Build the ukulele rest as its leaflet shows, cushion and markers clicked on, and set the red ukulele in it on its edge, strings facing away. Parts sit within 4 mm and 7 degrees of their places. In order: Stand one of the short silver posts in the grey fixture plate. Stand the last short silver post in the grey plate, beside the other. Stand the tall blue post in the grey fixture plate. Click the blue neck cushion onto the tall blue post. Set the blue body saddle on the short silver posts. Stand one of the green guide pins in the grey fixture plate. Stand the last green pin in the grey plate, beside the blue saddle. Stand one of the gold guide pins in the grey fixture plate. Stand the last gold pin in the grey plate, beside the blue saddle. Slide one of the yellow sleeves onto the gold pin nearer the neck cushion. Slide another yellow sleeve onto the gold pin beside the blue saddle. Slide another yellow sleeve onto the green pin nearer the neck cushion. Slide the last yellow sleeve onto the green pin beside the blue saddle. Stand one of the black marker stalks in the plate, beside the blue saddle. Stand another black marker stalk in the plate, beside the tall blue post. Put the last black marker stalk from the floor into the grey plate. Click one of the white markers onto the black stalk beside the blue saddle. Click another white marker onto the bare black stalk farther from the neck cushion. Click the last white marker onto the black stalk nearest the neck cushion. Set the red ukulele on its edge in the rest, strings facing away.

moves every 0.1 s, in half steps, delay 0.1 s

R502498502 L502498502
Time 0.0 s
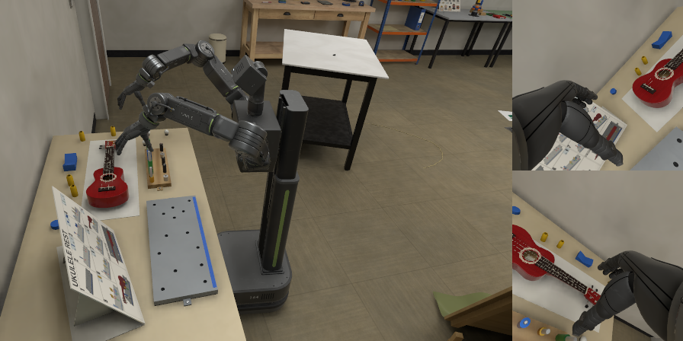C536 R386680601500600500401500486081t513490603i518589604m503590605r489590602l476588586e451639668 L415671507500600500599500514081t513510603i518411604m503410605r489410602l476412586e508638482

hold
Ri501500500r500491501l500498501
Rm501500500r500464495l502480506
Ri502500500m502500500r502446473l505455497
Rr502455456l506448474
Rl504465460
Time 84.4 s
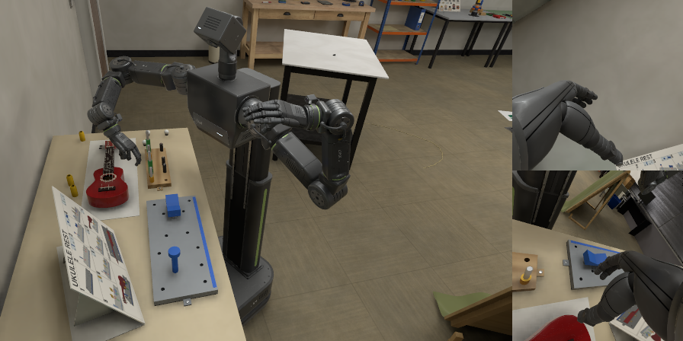C536 R397707543500600500591500458060t512503605i520576605m505576606r491534555l482532550e375648622 L510602445416553504549574545081t513510603i518411604m503410605r489410602l476412586e572668468

B455481500
B449479501
B449479501
B455481500
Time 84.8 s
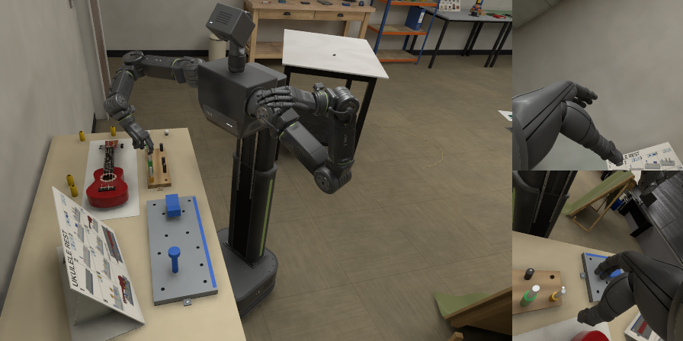C536 R405706565500600499591500459060t512503605i520576605m505576606r491534555l482532550e382648641 L519601468415553503549575545081t513510603i518411604m503410605r489410602l476412586e579668486

B466485500
B479491500
hold
R498502491
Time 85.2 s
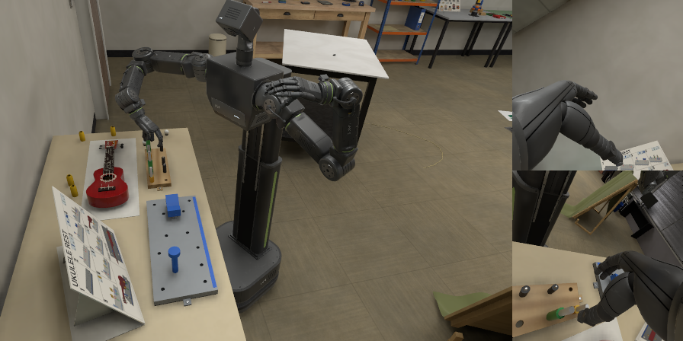C536 R410706578500600499591500458060t512503605i520576605m505576606r491534555l482532550e388648656 L524601481415553503549575545081t513510603i518411604m503410605r489410602l476412586e585668502

hold
hold
hold
hold
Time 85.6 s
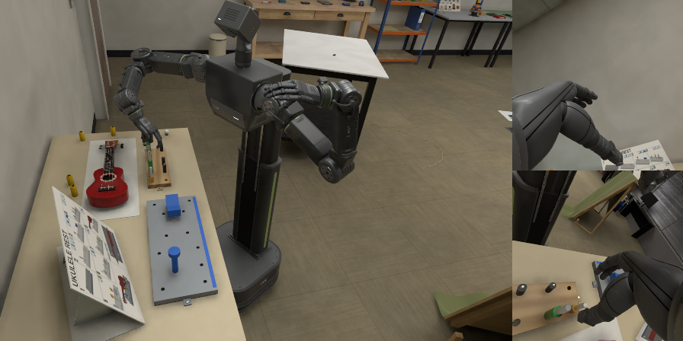C536 R409707576500600500591500458060t512503605i520576605m505576606r491534555l482532550e388648656 L523602478416553503549574545081t513510603i518411604m503410605r489410602l476412586e585668502

hold
hold
hold
hold
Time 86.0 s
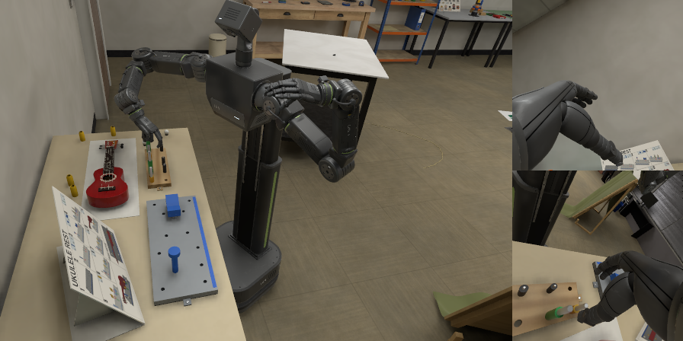C536 R409707576500600500591500458060t512503605i520576605m505576606r491534555l482532550e388648656 L523602479415553503549575545081t513510603i518411604m503410605r489410602l476412586e585668502

hold
hold
R490494510500506500500i500498500m500499500
R478494518500512500500t500506500i500492500m500493500
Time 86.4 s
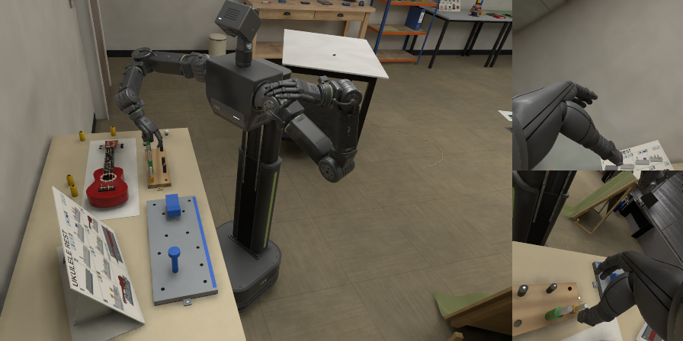C536 R410706576500600500591500458060t512503605i520576605m505576606r491534555l482532550e388648656 L523602480415553503549575545081t513510603i518411604m503410605r489410602l476412586e585668502

R473512521500514500500t500511500i500488500m500488500
R478532518500510500500t500511500i500488500m500488500
R487542512500506500500t500509500i500495500m500495500
R494536507t500503500i500496500m500496500
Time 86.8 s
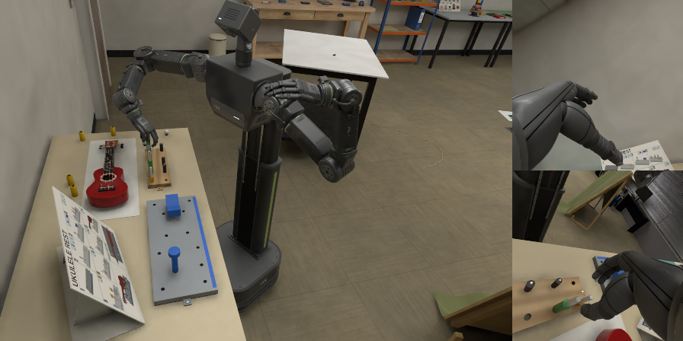C536 R405709579501600500588499452039t512513605i520564605m505564606r491534555l482532550e389648659 L523602480415553503549575545081t513510603i518411604m503410605r489410602l476412586e585668502

R499522504t500503500
Rt500503499i500497500m500496499
Rt501512498i500493499m500493498r500500498l501501499
R502500502t500501500i500501500m500500499r501500500l500500501
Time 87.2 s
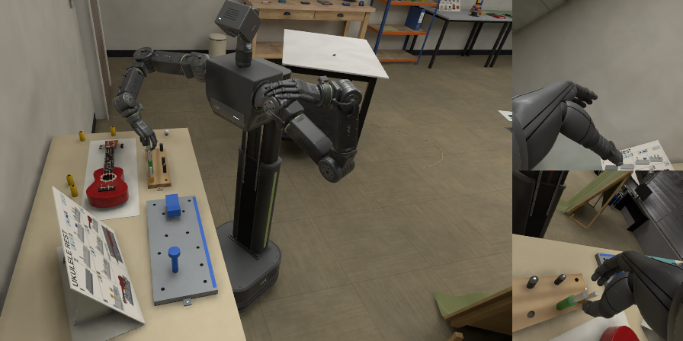C536 R405713580500600500587499451031t512517604i520561605m505561605r491534555l482532550e390649659 L523602479415553503549575545081t513510603i518411604m503410605r489410602l476412586e585668502

Ri500502500m500502500
R502502502r500500501l500500501
R500516500
R500534500502500502500
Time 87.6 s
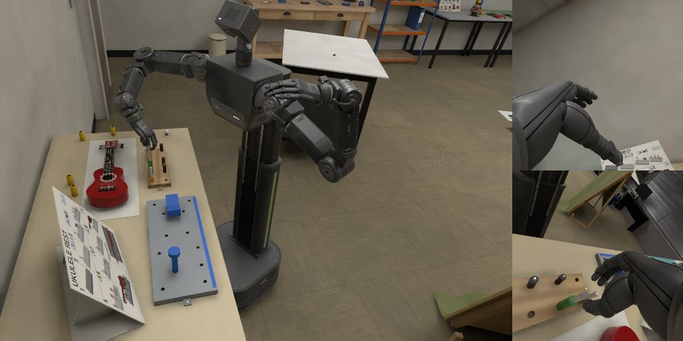C536 R405714580500600500587500451031t512518605i520561605m505561605r492534555l482533550e390649659 L523602479415553503549575545081t513510603i518411604m503410605r489410602l476412586e585668502

R500558500
R502572500
R502574502
R502566502
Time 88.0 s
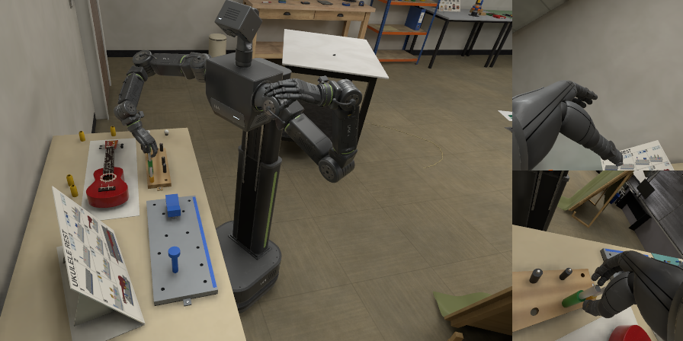C536 R405724579500600501587501451032t512517605i520562605m505562605r492534555l482533550e389652657 L523602479415553503549575545081t513510603i518411604m503410605r489410602l476412586e585668502

R500550502
R502534502
R502518502
hold
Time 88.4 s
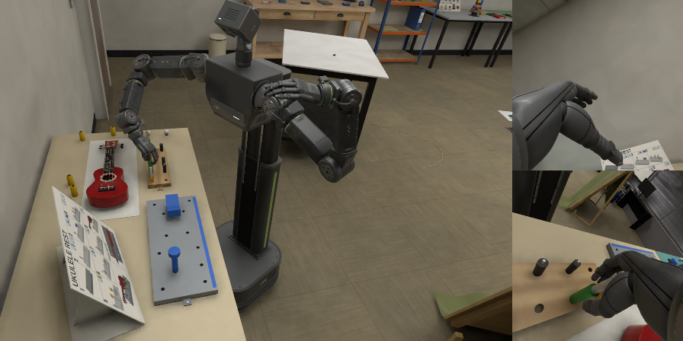C536 R405733579500600501587501451032t512517605i520562605m505562605r492534555l482533550e389656654 L523602479415553503549575545081t513510603i518411604m503410605r489410602l476412586e585668502

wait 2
Rt500504500i500498500m500498501
Rt500506500i500496500m500496501
Rt500506500i500496500
Rt500505500i500496500m500494500
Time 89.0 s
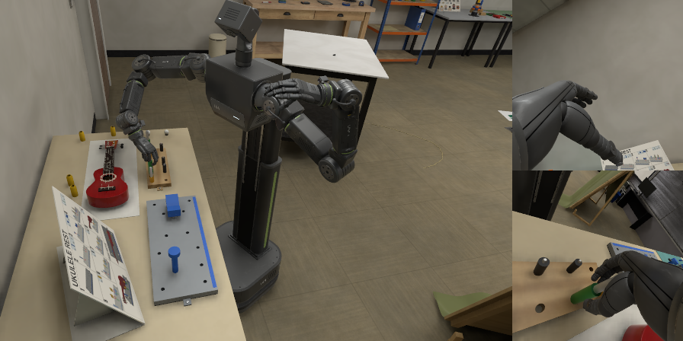C536 R405733579499600500587501451027t512520605i520560605m505560606r492534555l482533550e389657654 L523602479415553503549575545081t513510603i518411604m503410605r489410602l476412586e585668502

Rt500505500i500496500m500494500
Ri500496500m500494500
Rt500505500i500496500m500494500
Rt500500499i500496500m500499499
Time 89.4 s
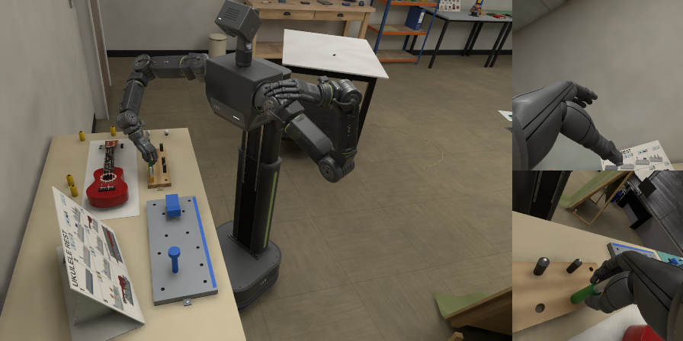C536 R405733579499600500587501451017t512525605i520555605m505554606r492534555l482533550e389657654 L523602479415553503549575545081t513510603i518411604m503410605r489410602l476412586e585668502

Ri500495500
Rt500504499i500499500m500497499
R500500502t501513497i499498499m500493498r500500499l500500499
Rt502519495i499495498m500491497r500500497l501500498
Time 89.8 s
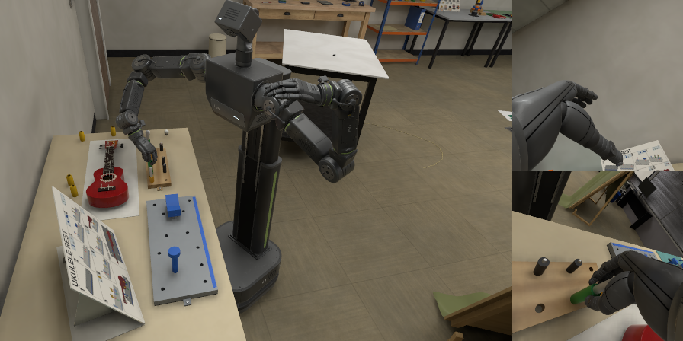C536 R405733579499600500587501451016t512524604i520552606m505553605r492534555l482533550e389657654 L523602479415553503549575545081t513510603i518411604m503410605r489410602l476412586e585668502

R500496502
R502478502i499493498m499491496l501500498
R502454502m499490496r500500498l501500498
R502424500r500500498
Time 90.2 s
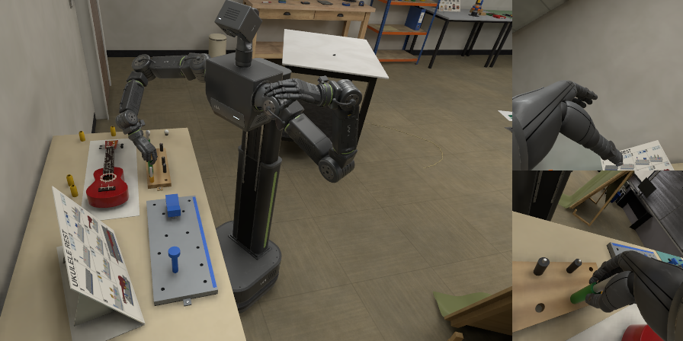C536 R405732579499600500587501451013t513527605i520553605m506552606r492534553l483533548e389656654 L523602479415553503549575545081t513510603i518411604m503410605r489410602l476412586e585668502

R502404500
R502402500t501518493i499492497m500489495r500500498l500500498e502462519
R504414499t502520493i499491497m500488495r500500498
R512432482500504498500t502521492i498490497r500500498l500500498
